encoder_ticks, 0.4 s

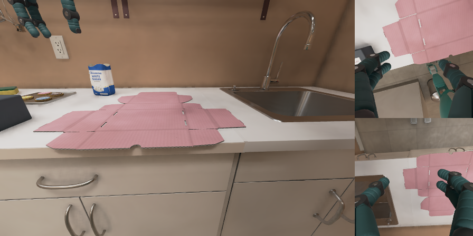R joints 107 54 -54 93 111 -115 -19, 419 -133 1206, 0 1 -100, 1 100 1, 85, tips 0 -53 146, 12 49 147, -12 49 147. L joints 107 63 -75 78 -74 96 -69, 536 236 1138, 7 -6 -100, -33 -94 3, 86, tips 0 54 147, 12 -49 147, -12 -49 147. Torso joints 481. Base. Head -3 24. Camera 201 -4 1071, 91 -4 -40, -5 -100 0
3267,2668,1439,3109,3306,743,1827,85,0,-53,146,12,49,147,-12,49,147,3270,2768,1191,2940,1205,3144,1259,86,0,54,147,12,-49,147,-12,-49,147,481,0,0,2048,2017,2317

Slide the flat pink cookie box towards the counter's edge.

3268,2667,1439,3109,3307,743,1828,90,0,-54,145,12,53,147,-12,53,147,3201,2785,1210,2975,1168,3032,1162,91,0,54,146,12,-53,147,-12,-53,147,481,0,0,2048,2018,2317
